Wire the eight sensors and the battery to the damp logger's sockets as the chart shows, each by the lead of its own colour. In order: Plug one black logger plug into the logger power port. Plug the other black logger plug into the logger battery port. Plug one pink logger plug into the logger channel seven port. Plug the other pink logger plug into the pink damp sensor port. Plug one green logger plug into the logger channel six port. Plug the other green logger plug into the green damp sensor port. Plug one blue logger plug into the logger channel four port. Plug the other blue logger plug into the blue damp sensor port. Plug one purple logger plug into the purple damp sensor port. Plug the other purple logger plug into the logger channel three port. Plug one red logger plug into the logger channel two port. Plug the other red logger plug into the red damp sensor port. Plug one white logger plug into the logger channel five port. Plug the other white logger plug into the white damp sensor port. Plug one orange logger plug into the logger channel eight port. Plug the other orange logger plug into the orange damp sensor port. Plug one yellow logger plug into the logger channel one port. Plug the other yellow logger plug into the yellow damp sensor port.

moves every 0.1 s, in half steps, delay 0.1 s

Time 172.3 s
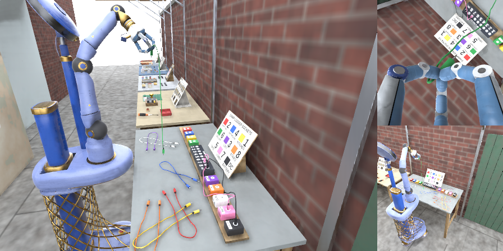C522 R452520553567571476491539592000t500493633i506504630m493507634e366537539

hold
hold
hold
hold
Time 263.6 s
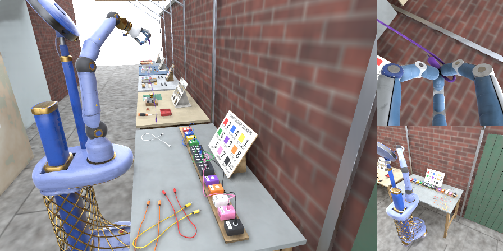C522 R437507631563540567538409519003t500489629i510504635m494501632e372537536

hold
hold
hold
hold
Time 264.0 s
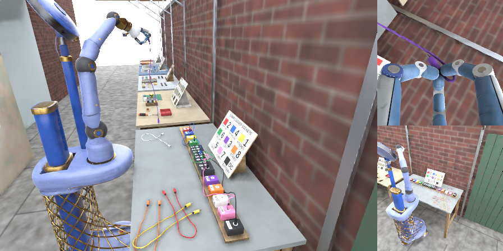C522 R437507631563540567538409519003t500489629i510504635m494501632e372537536

hold
hold
hold
hold
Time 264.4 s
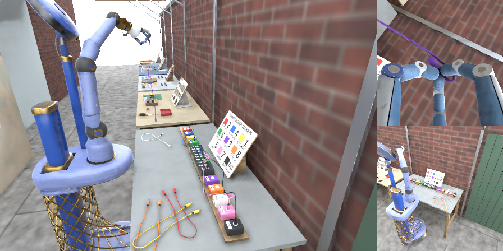C522 R437507631563540567538409519003t500489629i510504635m494501632e372537536

hold
hold
hold
hold
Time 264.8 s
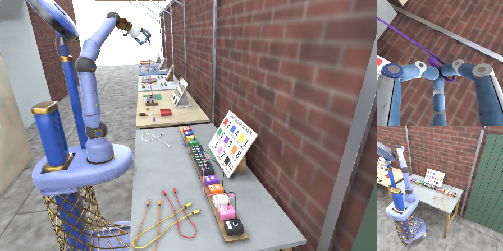C522 R437507631563540567538409519003t500489629i510504635m494501632e372537536

hold
hold
hold
hold
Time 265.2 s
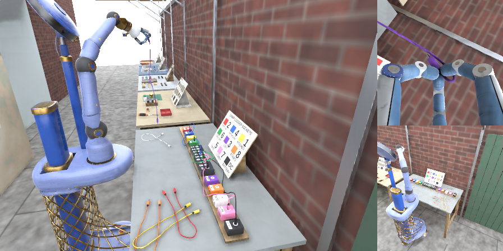C522 R437507631563540567538409519003t500489629i510504635m494501632e372537536

hold
hold
hold
hold
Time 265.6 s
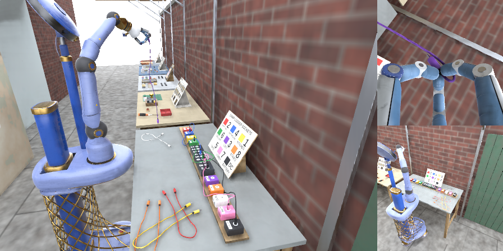C522 R437507631563540567538409519003t500489629i510504635m494501632e372537536

hold
hold
hold
hold
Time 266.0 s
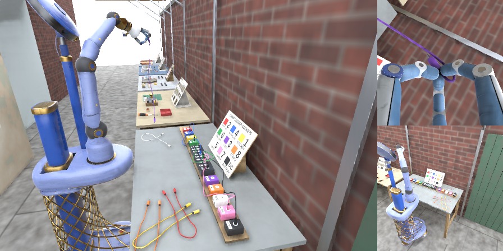C522 R437507631563540567538409519003t500489629i510504635m494501632e372537536

hold
hold
hold
hold
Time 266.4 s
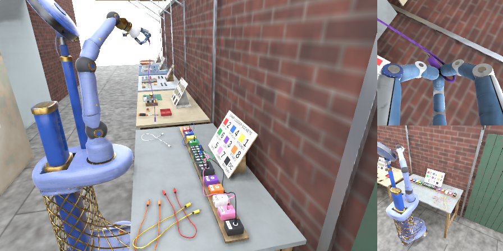C522 R437507631563540567538409519003t500489629i510504635m494501632e372537536

hold
hold
hold
hold
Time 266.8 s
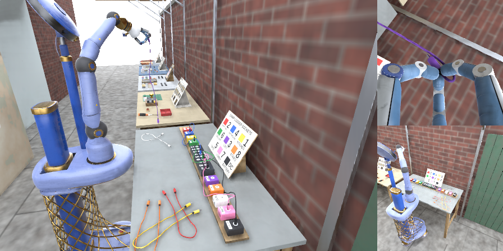C522 R437507631563540567538409519003t500489629i510504635m494501632e372537536

hold
hold
hold
hold
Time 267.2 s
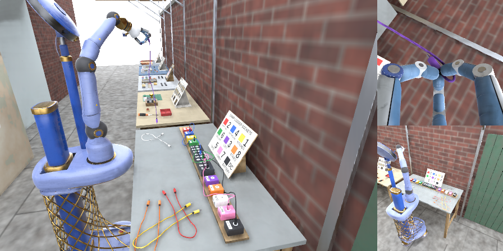C522 R437507631563540567538409519003t500489629i510504635m494501632e372537536

hold
hold
hold
hold
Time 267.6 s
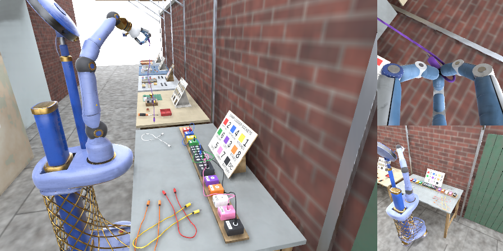C522 R437507631563540567538409519003t500489629i510504635m494501632e372537536

hold
hold
hold
hold
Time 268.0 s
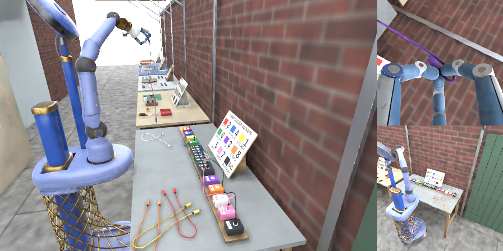C522 R437507631563540567538409519003t500489629i510504635m494501632e372537536

hold
hold
hold
hold
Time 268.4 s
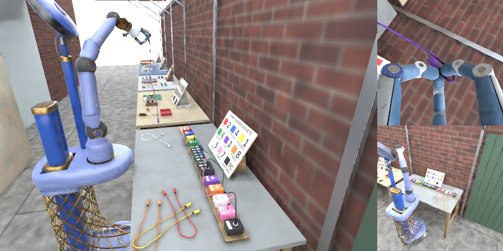C522 R437507631563540567538409519003t500489629i510504635m494501632e372537536

hold
hold
hold
hold
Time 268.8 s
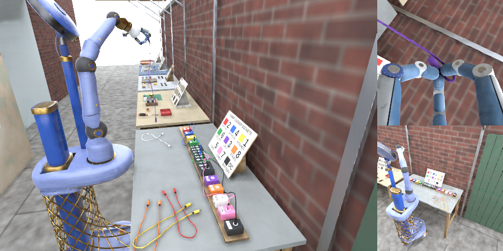C522 R437507631563540567538409519003t500489629i510504635m494501632e372537536

hold
hold
hold
hold
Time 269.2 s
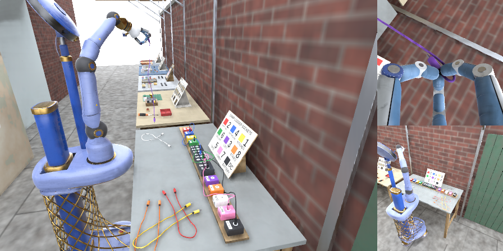C522 R437507631563540567538409519003t500489629i510504635m494501632e372537536

hold
hold
hold
hold
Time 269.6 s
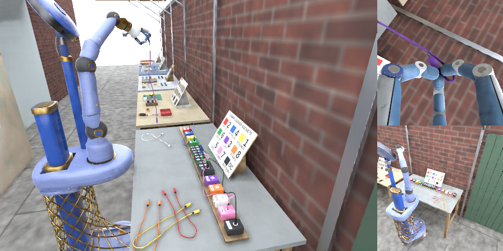C522 R437507631563540567538409519003t500489629i510504635m494501632e372537536

hold
hold
hold
hold
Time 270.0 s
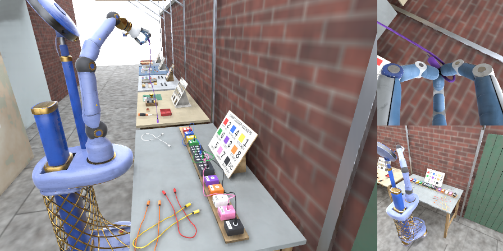C522 R437507631563540567538409519003t500489629i510504635m494501632e372537536

hold
hold
hold
hold
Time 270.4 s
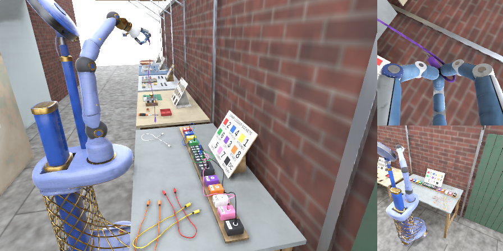C522 R437507631563540567538409519003t500489629i510504635m494501632e372537536

hold
hold
R502504490498500502500
R504508478495500505500
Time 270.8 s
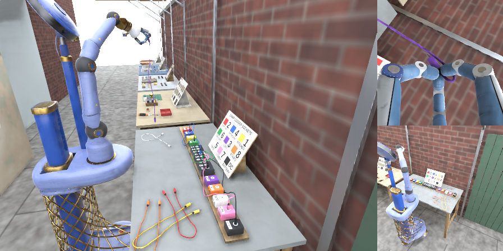C522 R437507631563541567538410519003t500489629i510504635m494501632e372537535

R506514460490500508500
R511520445486500511500
R512526429481500513500
R513530421479500514500
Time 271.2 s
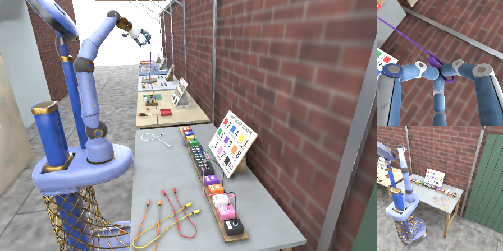C522 R439511622560550563544414526003t500489629i510504635m494501632e369536533

R514532417478500518500
R516530419480500521500
R516532419480500521500
R516534418482500521500
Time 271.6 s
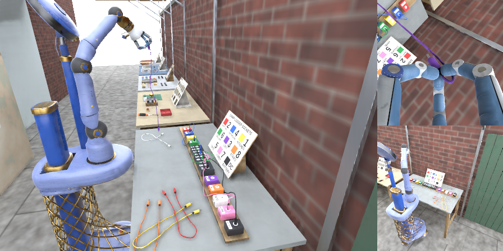C522 R441518603552566555554425538003t500489629i510504635m494501632e369536531

R516534418482500521500
R517536420483500523500
R521542423483502525500
R521546425485502528500
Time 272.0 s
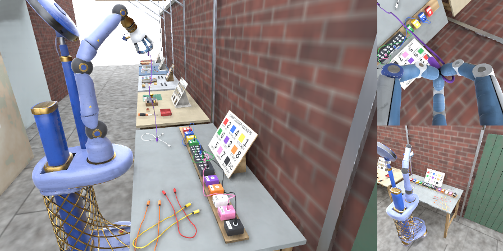C522 R444526585540579547565440546003t500489629i510504635m494501632e371536531

R522550427486500532500
R524560429485500536500
R529574434485500538500
R531586437485500538500
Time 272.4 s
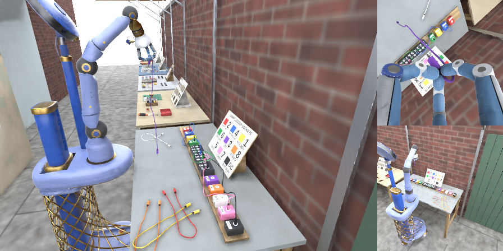C522 R448538569520590538577462551003t500489629i510504635m494501632e379537532

R534602441487500536500
R537614448490500533500
R538624452493498525500
R539628457497498514500
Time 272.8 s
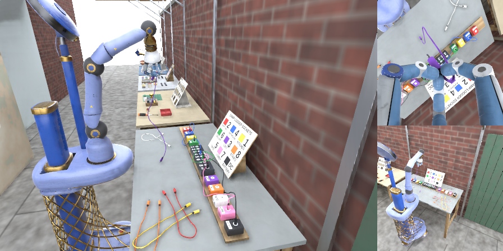C522 R455561557495595532583486554002t500489629i510504635m494501632e385537532

R539628455500498502500
R538622448502498490500
R540620440506500481500
R541616435507502473500
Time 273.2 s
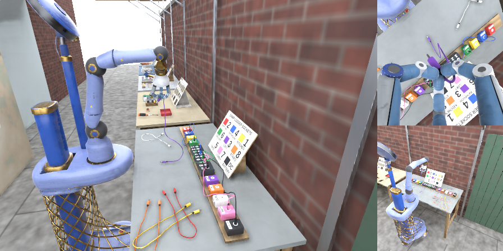C522 R463590547494594533582485555002t500489629i510504635m494501632e386537530

R540610428506502467500
R539608422507502463500
R540604418504502458500
R545602417502502456500
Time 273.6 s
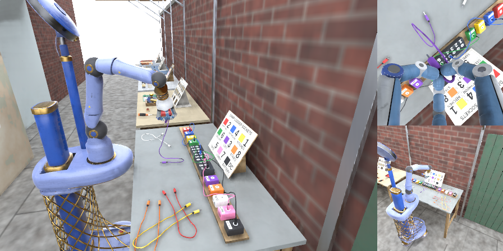C522 R472614531516590540576463553002t500489629i510503635m494501633e387538528

R548600420500502457500
R556600419497502463500
R570596424497502473500
R582588432498504481500
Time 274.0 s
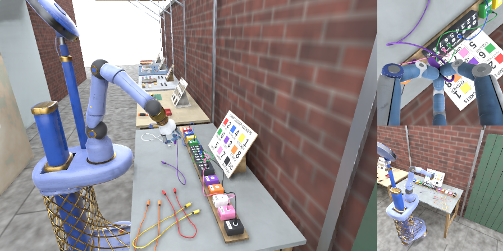C522 R483636515539582541563443553002t500489629i510503635m494501633e403542523

R600578446e604558457
R613562463
R624552481
R623544495
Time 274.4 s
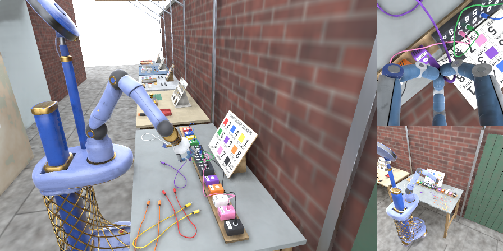C522 R505652504544580540561441553002t500489629i510503635m494501633e425557515

R609546503
R588550507
R564548508
R541542508
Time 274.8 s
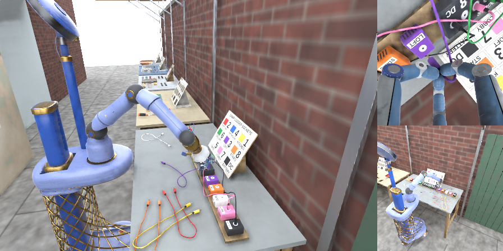C522 R526664504544581540561441553002t500489629i510503635m494501633e439572513

R525530507
R515518505
R508508502500500498500
R502502500
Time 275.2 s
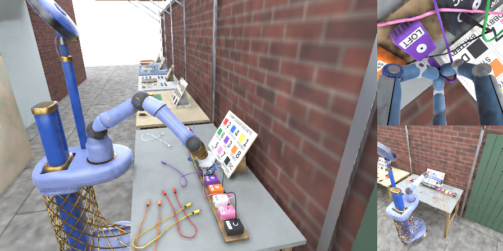C522 R531670505545580540560440553002t500489629i510503635m494501633e442577512

hold
hold
hold
hold
R496500499
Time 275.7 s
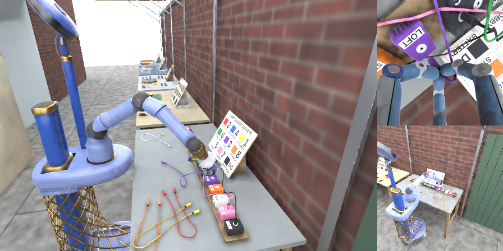C522 R531670505545580540560440553002t500489629i510503635m494501633e442577512

R493502497502500498500
R489504496
R489508496502500498500
R492510498502500500500
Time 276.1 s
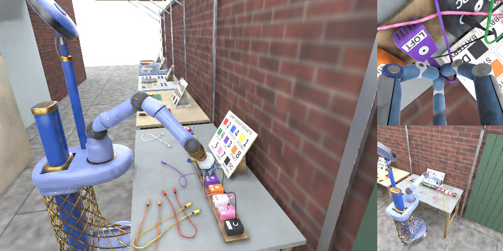C522 R529671504546579541559438552002t500489629i510503635m494501633e441576511

R496512499
R500512500
R500510500
R500508500
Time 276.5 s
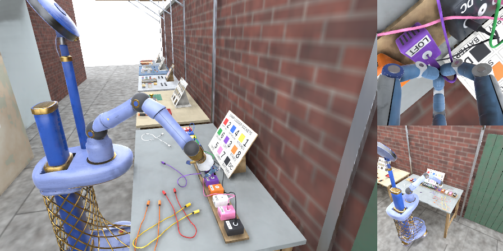C522 R529673504545579541560439552002t500489629i510503635m494501633e442577510

R500506500
hold
R500504500
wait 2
R500506500
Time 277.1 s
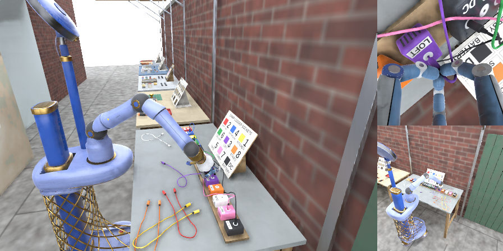C522 R529674504546579541560438552002t500489629i510503635m494501633e442578510

R500508500
R500510500
R500514500
R500516500e507508503
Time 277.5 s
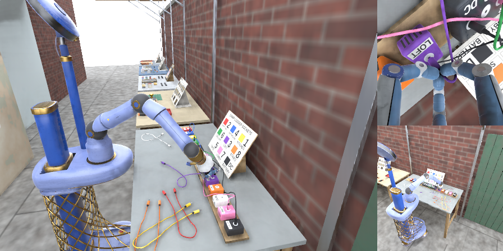C522 R529675504546579542560438552002t500489629i510503635m494501633e442578510

R498518500e507510503
R500520500
R500524500
R500520500
